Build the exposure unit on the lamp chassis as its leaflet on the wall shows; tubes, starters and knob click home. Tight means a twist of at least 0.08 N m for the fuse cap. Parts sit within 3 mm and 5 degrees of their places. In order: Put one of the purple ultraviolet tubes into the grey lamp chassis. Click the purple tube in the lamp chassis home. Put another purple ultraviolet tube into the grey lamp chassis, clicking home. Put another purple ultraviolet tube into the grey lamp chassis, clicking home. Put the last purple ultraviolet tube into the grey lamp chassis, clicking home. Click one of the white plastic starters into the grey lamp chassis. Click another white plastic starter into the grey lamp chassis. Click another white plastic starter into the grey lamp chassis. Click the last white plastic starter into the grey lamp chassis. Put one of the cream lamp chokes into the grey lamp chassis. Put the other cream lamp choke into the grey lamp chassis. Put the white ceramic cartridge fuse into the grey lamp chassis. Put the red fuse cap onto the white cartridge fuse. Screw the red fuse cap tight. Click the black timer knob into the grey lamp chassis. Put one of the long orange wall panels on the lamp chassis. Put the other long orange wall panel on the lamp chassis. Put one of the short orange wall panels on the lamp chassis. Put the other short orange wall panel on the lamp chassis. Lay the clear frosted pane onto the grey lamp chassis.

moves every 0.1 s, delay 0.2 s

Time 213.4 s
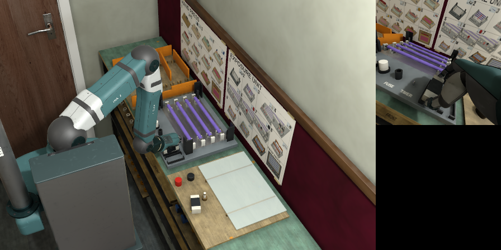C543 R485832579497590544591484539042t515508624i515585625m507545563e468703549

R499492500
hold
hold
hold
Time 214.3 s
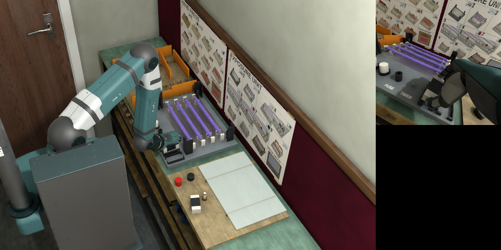C543 R485829579497590543591485539042t515508624i515585625m507545563e468700548

R499502500
R499501498
R499500497
hold
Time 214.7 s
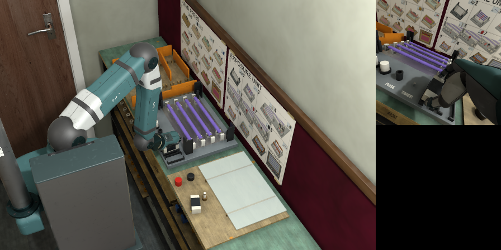C543 R484831579496591542591486540042t515508624i515585625m507545563e467700549

R499500499
R500501500
R500502500
R500503501
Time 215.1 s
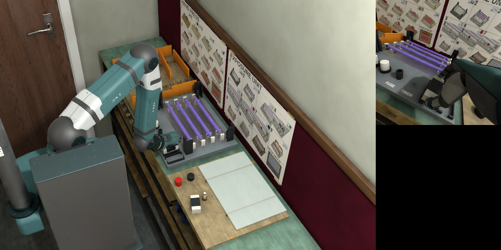C543 R484831579496591542591486540042t515508624i515586625m507545563e468700549

R500503501
hold
hold
hold
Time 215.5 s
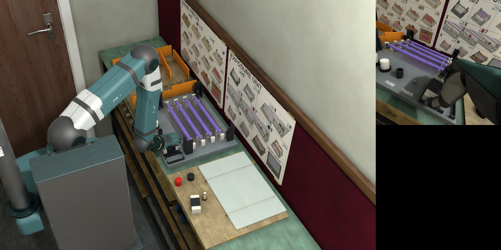C543 R484832579496591542591486540042t515508624i515586625m507545563e468702549

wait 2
R500501500498500502500
R501502501497500503500
R501503501496500503500
R501502501496500503500
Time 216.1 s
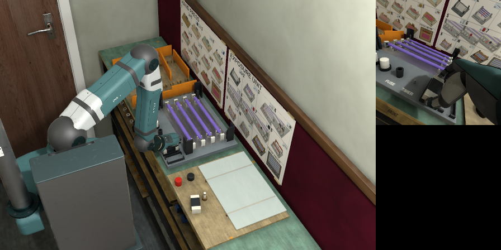C543 R484833579494591540591488540042t515508624i515586625m507545563e468702549

R501501500
R500500500499500501500
Rt500519498
hold
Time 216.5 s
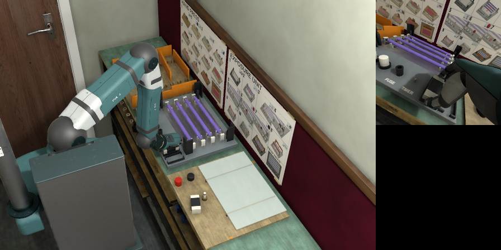C543 R485834579491593536591493540042t515508624i515586626m507545563e468700549

hold
R500500500t501510500i501490500
Rt501500500i500499500
Rt500498500i500502500
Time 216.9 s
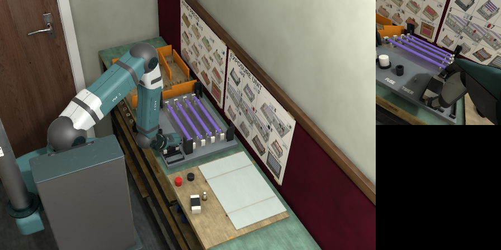C543 R484834579491593536591493540042t515508624i515586626m507545563e467700549

Rt500496500i500504500
Ri500504500
Ri500502500
R500498500500499499500m500499505
R499494500499498499500t500499500m500498507
R498490501498496497500i500501500m500499507
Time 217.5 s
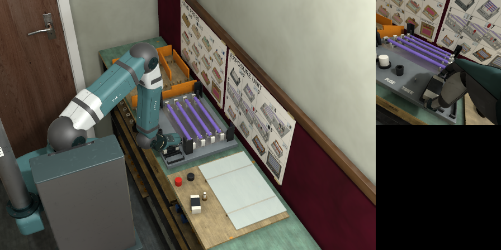C543 R485834579491593536591493540049t515504624i515590626m507545563e467700549

R497487503497493495500m499500506
R497487505496490492500t500499500
R495490506494488491500
R495493506494487490500m500500501
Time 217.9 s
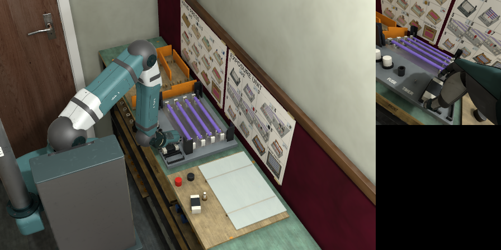C543 R484830580493594533588490546049t515503625i515591626m506543571e466697548

R495496506494487490500
R494497506494487489500i500501500
R494497506494486489500
R494498505494487489500t500499500
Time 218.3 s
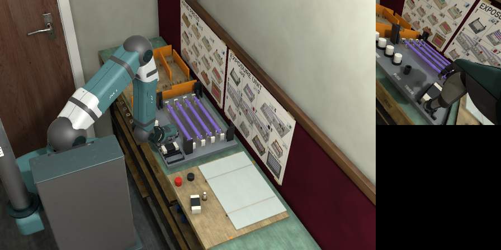C543 R483827581501597524576483563050t515502625i515591626m506543574e463693549

R494498505495487490500
R494499506495487489500m500500501
R494499506494487489500
R494499505494487489500t500499500i500501500
